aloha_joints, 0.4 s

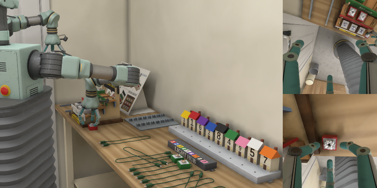R joints 73 50 -93 115 -135 87 37, 444 -215 39, 8 10 -99, -99 -8 -9, 61, tips 0 -38 146, 33 19 146, -33 19 147. L joints 111 7 -102 50 -108 119 -89, 614 70 339, 0 0 -100, 0 -100 0, 142, tips 0 82 147, 71 -41 147, -71 -41 147. Torso joints 442. Base. Camera -1330 -932 666, 94 23 -24, 24 -97 1
[1.941, 0.124, -1.789, 0.870, -1.886, 2.070, -1.545, 1.00, 0.000, 0.082, 0.147, 0.071, -0.041, 0.147, -0.071, -0.041, 0.147, 1.275, 0.868, -1.631, 2.008, -2.356, 1.516, 0.652, 0.43, 0.000, -0.038, 0.146, 0.033, 0.019, 0.146, -0.033, 0.019, 0.147, 0.442, 0.000, 0.000, 0.000]

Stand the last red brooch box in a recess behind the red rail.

[1.941, 0.124, -1.789, 0.870, -1.885, 2.070, -1.545, 1.00, 0.000, 0.082, 0.147, 0.071, -0.041, 0.147, -0.071, -0.041, 0.147, 1.231, 0.858, -1.638, 1.978, -2.381, 1.477, 0.658, 0.43, 0.000, -0.039, 0.146, 0.034, 0.020, 0.146, -0.033, 0.019, 0.146, 0.442, 0.000, 0.000, 0.000]
